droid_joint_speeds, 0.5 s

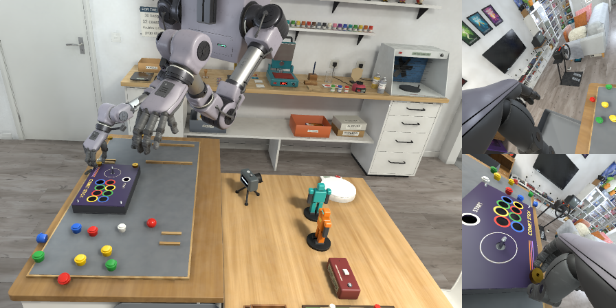R joints -17 17 95 23 -42 -11, 370 -357 950, 0 -1 -100, 99 16 0, 30, tips 15 24 124, 22 69 126, 5 69 125, -11 40 66, -27 38 59. L joints 40 -3 105 -3 -108 -1, 589 256 1362, 0 0 -100, -100 0 0, 96, tips 15 12 123, 26 -105 124, 5 -106 125, -16 -106 122, -40 -102 103. Torso joints 747. Base. Camera 1079 794 1723, -73 -48 -48, -58 81 7

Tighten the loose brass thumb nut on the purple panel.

[0.51, 0.29, -0.47, 1.26, -1.05, -2.28, 0.69, 0.000, 0.000, 0.000, 0.000, 0.000, 0.000, 0.000, 0.000, 0.000, 0.000, 0.000, 0.000, 0.000, 0.000, 0.000, 0.00, 0.00, 0.00, 0.00, 0.00, 0.00, 0.00, 0.000, 0.000, 0.000, 0.000, 0.000, 0.000, 0.000, 0.000, 0.000, 0.000, 0.000, 0.000, 0.000, 0.000, 0.000, 0.000, 0.000, 0.000, 0.000]
